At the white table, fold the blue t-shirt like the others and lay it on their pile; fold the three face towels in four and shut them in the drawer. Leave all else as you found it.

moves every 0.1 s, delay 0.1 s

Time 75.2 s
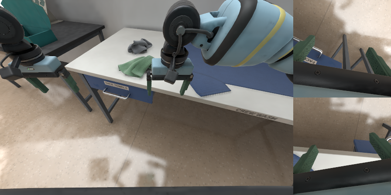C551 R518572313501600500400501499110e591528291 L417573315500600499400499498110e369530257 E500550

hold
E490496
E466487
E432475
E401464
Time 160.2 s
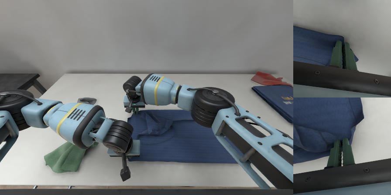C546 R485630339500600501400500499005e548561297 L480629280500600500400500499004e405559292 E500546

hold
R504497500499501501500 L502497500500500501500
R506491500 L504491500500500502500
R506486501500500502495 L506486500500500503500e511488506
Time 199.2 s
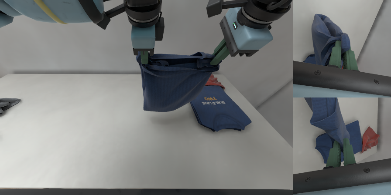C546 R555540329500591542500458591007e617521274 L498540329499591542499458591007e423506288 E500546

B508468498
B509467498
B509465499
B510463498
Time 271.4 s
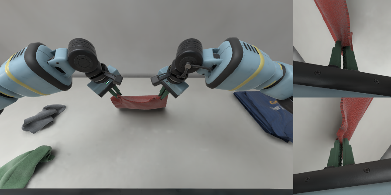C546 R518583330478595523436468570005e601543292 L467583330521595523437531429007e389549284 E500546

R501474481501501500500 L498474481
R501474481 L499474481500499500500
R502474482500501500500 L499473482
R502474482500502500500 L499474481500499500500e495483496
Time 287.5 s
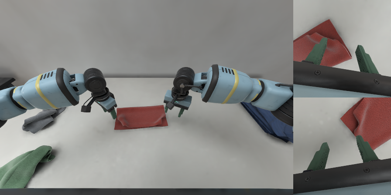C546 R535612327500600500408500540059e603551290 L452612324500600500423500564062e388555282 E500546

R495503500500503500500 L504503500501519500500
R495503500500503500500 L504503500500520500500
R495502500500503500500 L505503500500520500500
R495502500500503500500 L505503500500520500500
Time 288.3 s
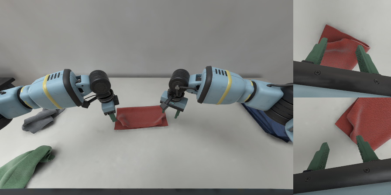C546 R531614327500600500412500548059e600552292 L456614324500600500471500596062e391555284 E500546

R495503500500503500500 L504503499500520500500
R495503499500503500500 L504503500500520500500
R496502499500503500500 L505502500501520500500
R495502500500503500500 L506502500501519500500
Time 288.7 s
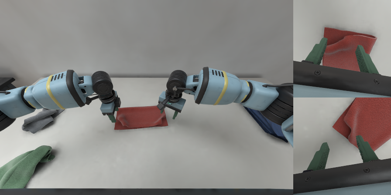C546 R529615327500600500415500552059e598553293 L458615324500600500501500600062e392556285 E500546

R495503500500503500500 L505502500500519500500
R495503500500503500500 L504503500500520500500
R495502500500503500500 L504503500500519500500e504497503
R495502499500503500500 L505502500500519500500
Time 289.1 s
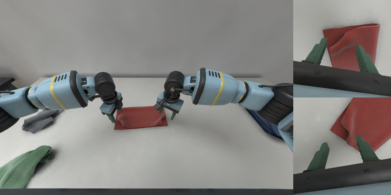C546 R527616327500600500417500556059e596554293 L460617324500600500530500595062e393556286 E500546

R496503499500503500500 L505501500501519500500
R496503500500503500500 L505503499500519500500
R495502500500503500500 L505503500500520500500
R495502500500503500500 L505503500500520500500
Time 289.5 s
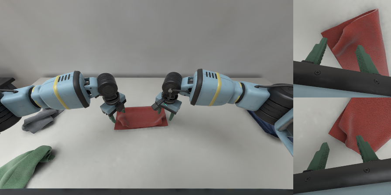C546 R525617327500600500420500560059e595555294 L463617324500600500556500583062e395556287 E500546

R495502500500503500500 L504502500500520500500
R495504500500503500500 L505503500500518500500
R493509500 L508508500501511500500
R491513500500501500500 L510513500
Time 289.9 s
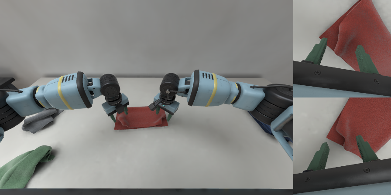C546 R523619327500600500423500563059e593555295 L465619324500600500576500565062e397556288 E500546

R493510500 L507510500
L502504500
L500501500500500500500
hold
R500501500 L500501500
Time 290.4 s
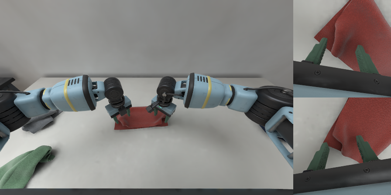C546 R521622327500600500423500564059e590557295 L467622324500600500577500563062e399558289 E500546

R500507500 L500507500e501500500
R501515499 L499515499e502503500
R501518499 L499518499
R501518499 L499517499
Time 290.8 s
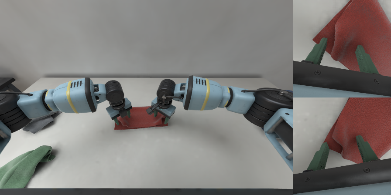C546 R521627327500600500423500564059e590559295 L467627324500600500577500564062e399559289 E500546

R500510500 L500510500
L500504500
R500501500 L500501500500500500497
hold
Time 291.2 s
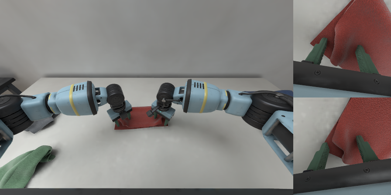C546 R521630327500600500423500563059e590561295 L467630324501600500577499563062e400561289 E500546

hold
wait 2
R499501501500500500494 L500501501499500501494
R498501502500500500490 L501501502499500501490
R498501502 L502501502
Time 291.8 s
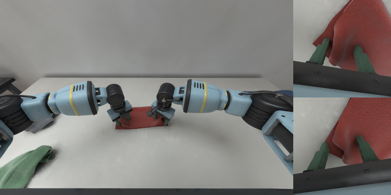C546 R521630327500600500423499563054e590561295 L467630324501600500577499563053e400561289 E500546

R498501502499500499490 L502501502500500500490
R498501502 L502501502
R498501502500500500494 L501502502500500501494
R498501503 L502501502
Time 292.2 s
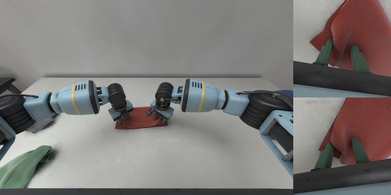C546 R520630327500600500423500563039e588562295 L468630325501600500577499563039e401562289 E500546

R498501503500500500493 L502501502500500500493
R498501503 L503501503
R498501502500500499494 L502502503499500501493
R498501502 L502501502
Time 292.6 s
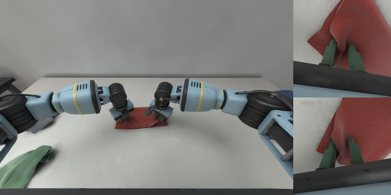C546 R519630329499600500422499563026e587562295 L469630326501600500577499563026e402562290 E500546

R498501502500501500490 L502501502500500500490
R496501504500501500490 L503501504500499500490
R496501504499500499495 L503502504500499501495
R497501503499500500495 L503501503500500500495
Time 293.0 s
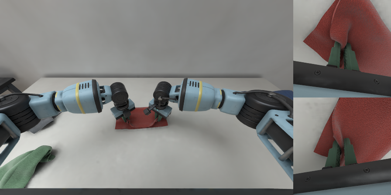C546 R517630330500600500423499564010e585562296 L471630327500600500577500563010e404562291 E500546

R499501501500500500500
hold
hold
R500501501500500500490
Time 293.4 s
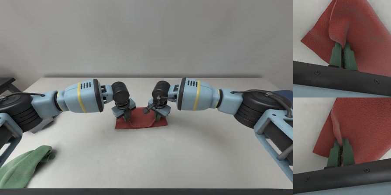C546 R516630330500600500423500564006e584562296 L471630327500600500577500563006e405562291 E500546

hold
R500499501 L500500501
R500493502500501500500 L500493502500498500500
R500485504500503500500 L500486504500496500500
